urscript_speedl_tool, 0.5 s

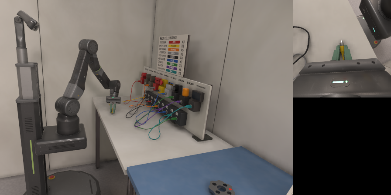R -236 491 1382, 1 87 -50, -100 0 -1, 12. Base. Camera 1328, 2 25 97, 100 -7 0

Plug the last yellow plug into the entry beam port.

speedl(in_tool([0.022, -0.010, -0.082, 0.06, 0.00, -0.10]), a=5)
rq_move(255)
set_base([0.000, 0.000, 0.000])
